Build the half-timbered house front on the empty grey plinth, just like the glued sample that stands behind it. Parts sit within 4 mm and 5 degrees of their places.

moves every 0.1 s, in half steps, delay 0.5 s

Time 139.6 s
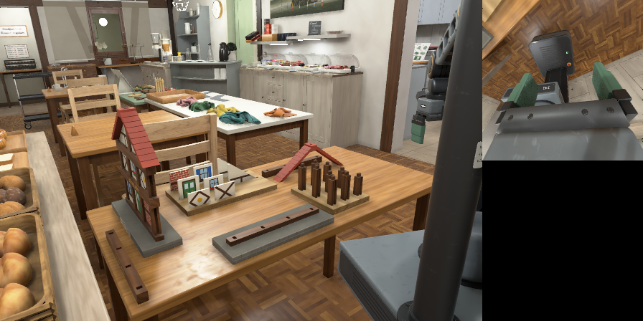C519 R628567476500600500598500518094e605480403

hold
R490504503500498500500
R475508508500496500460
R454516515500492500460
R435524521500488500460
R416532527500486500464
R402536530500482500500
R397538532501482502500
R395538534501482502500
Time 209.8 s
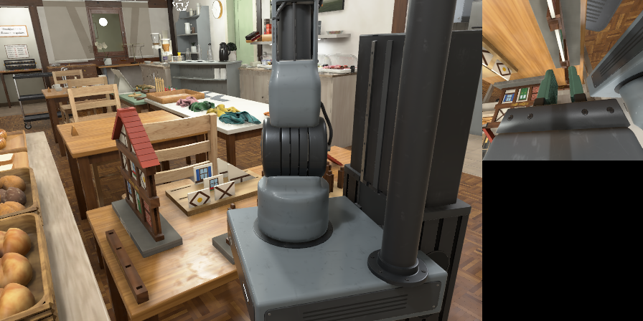C519 R517580461479597486553500415022e523466414

B466500500
B455500500
B445500500
B440500500
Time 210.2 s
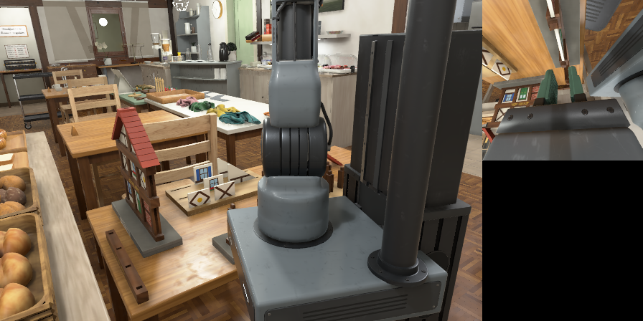C519 R517580461479597486553499415022e523466414

B438500500
B440500500
B445500500
B454500500
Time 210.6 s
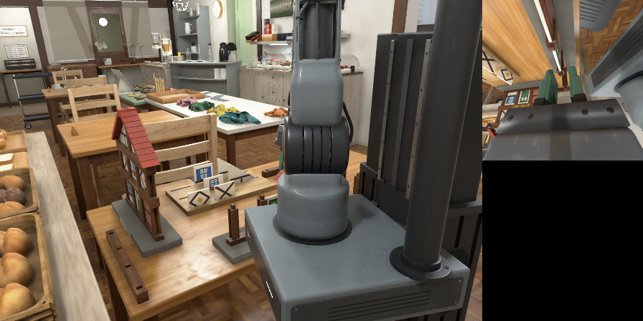C519 R529580463479597486553499415022e535466416

B465500500
B478500500
B490500499
B491500494
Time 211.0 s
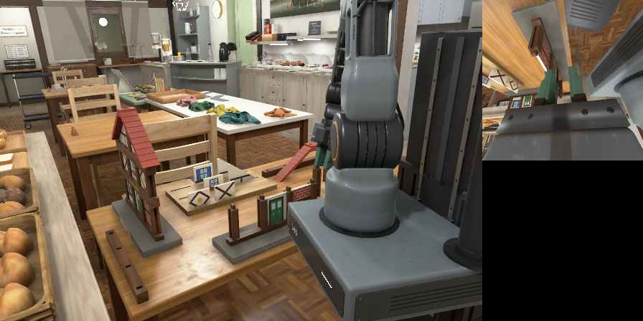C519 R555580468479597486553499415022e561466421

B481500484
B467501474
B456501464
B448502459
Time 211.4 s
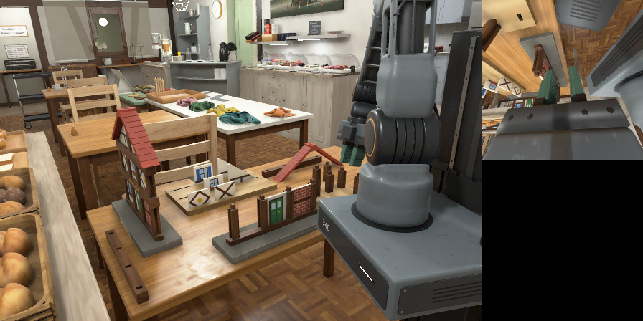C519 R571580471478597486553499415022e576466424

B441503453
R503500501 B437503450
B436503452
B438503454
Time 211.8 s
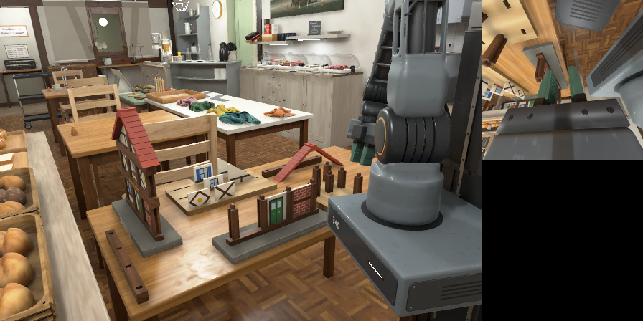C519 R581580473478597487550499413022e585466426

B443502456
B449502461
B459501469
B470501478
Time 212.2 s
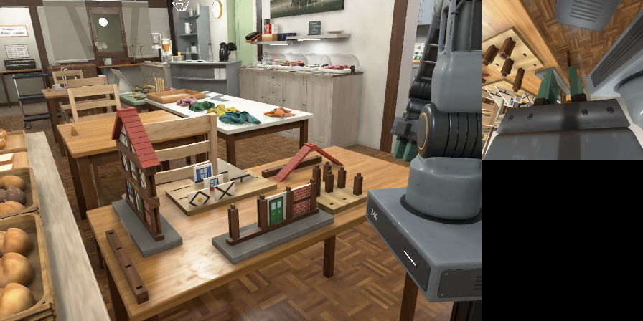C519 R614580477476597490537499407022e611466430

B484500488
B497500493
B511500488
B524500475
